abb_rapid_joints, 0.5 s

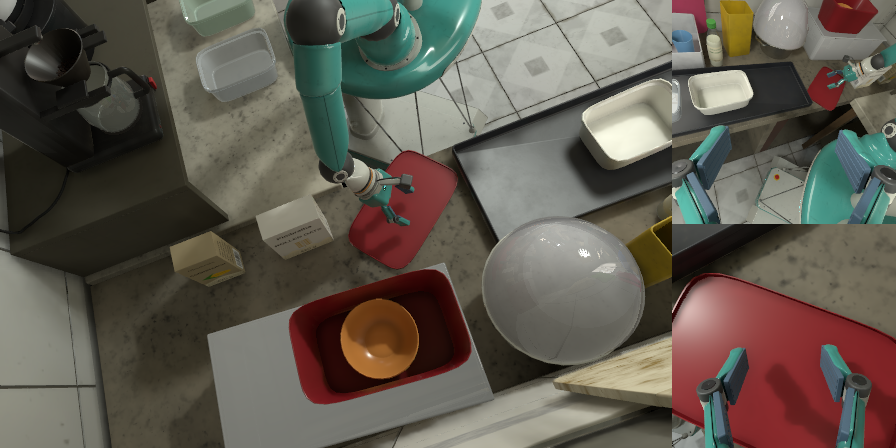R joints 77 18 123 57 37 34, 264 -515 42, 55 16 -82, 28 -96 1, 70. L joints -8 -1 101 37 67 115, 415 75 438, 18 -82 -55, -90 -36 25, 96. Torso joints 589. Camera 456 -855 1068, -29 21 -93, 88 44 -18
T_ROB_R: MoveAbsJ [77.3,18.4,122.5,57.3,36.9,33.6], vmax, fine, tool0;
T_ROB_R: g_MoveTo 70.1;
T_ROB_L: MoveAbsJ [-8.2,-1.0,100.8,36.6,67.1,114.6], vmax, fine, tool0;
T_ROB_L: g_MoveTo 96.0;
Set_torso [589.4];

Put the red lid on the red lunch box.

T_ROB_R: MoveAbsJ [77.7,23.1,121.8,61.7,35.2,27.7], vmax, fine, tool0;
T_ROB_L: MoveAbsJ [-8.3,-0.9,100.8,36.6,67.0,114.7], vmax, fine, tool0;
